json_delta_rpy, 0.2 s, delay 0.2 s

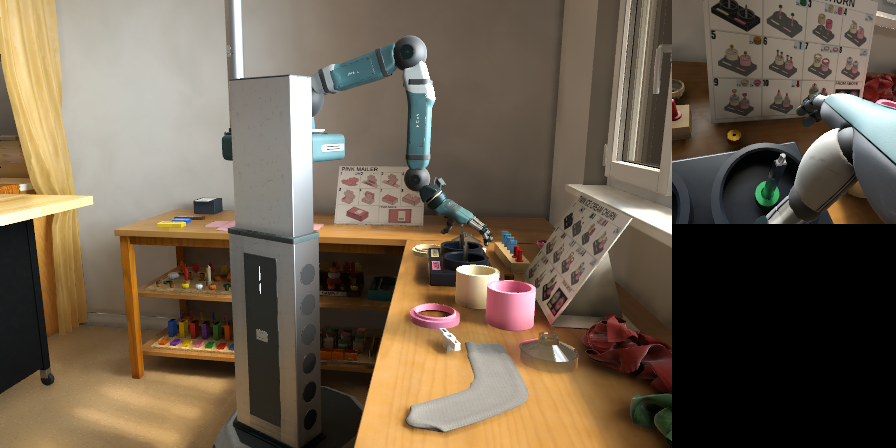R 256 -459 881, 44 -7 -90, -20 -98 -2, 96, tips 14 -35 109, 21 128 108, 4 123 112. Base. Camera -1209 -1070 1224, 78 59 -19, 60 -80 -1

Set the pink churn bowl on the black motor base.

{"arm": {"position": {"x": -9.2, "y": -7.1, "z": -0.2}, "rotation": {"roll": 0.0, "pitch": 1.0, "yaw": -0.2}, "thumb": {"thumb_x": 0.5, "thumb_y": 4.1, "thumb_z": 4.2}, "index": {"index_x": -0.1, "index_y": -5.0, "index_z": 4.1}, "middle": {"middle_x": 0.0, "middle_y": -5.8, "middle_z": 4.9}}}
